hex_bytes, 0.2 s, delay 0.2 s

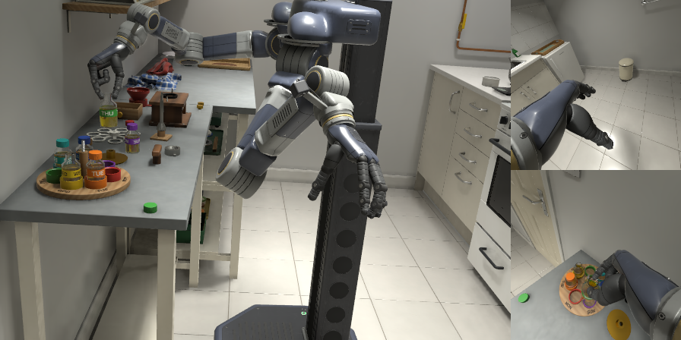R -355 315 1381, 16 90 -39, -93 1 -37, 9, tips 15 29 124, 15 61 126, 7 45 62, -10 42 56, -22 42 51. L 172 361 878, -21 91 -36, -68 12 72, 96, tips 15 12 123, 21 -106 124, 4 -106 125, -13 -107 122, -28 -104 102. Base. Camera 546, 2 34 94, 100 -7 0

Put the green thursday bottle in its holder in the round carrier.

86FA268977B37F08AAFFF800800800800800800800800800800800800800800800800800800800800800000800800800800800800800800800800800800800800800800800800
